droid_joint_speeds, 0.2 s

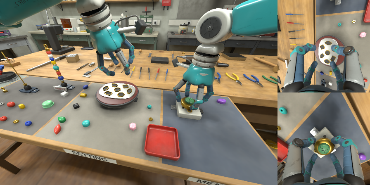R joints 82 12 -87 60 89 -73 135, 488 3 47, -2 1 -100, 32 -95 -1, 56, tips 0 -35 123, 34 0 123, 0 34 123, -34 0 123. L joints 44 56 -43 130 -128 94 -50, 424 231 151, 41 -5 -91, -46 -87 -16, 56, tips 0 34 123, 34 0 123, 0 -34 123, -34 0 123. Torso joints 530. Base. Head 26 35. Camera 155 38 280, 73 35 -58, 44 -90 0

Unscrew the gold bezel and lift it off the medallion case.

[-0.06, -0.05, -0.01, -0.09, -0.03, 0.04, -0.04, 0.52, 0.000, 0.000, 0.000, 0.000, 0.000, 0.000, 0.000, 0.000, 0.000, 0.000, 0.000, 0.000, 0.00, 0.00, 0.00, 0.00, 0.00, 0.00, 0.00, 0.56, 0.000, 0.000, 0.000, 0.000, 0.000, 0.000, 0.000, 0.000, 0.000, 0.000, 0.000, 0.000, 0.000, 0.000, 0.000, 0.00, 0.00, 0.00]
